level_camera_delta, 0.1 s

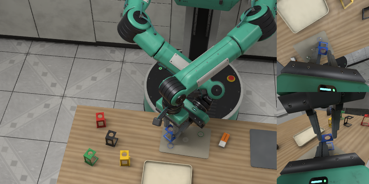R 110 1330 826, -66 38 -65, -70 0 72, 1. L 90 1295 832, 1 100 -1, -70 1 72, 32. Camera 1382, -2 79 61, 100 2 0

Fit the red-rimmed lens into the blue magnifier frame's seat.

R500500500500500500499 L499500500500500500501
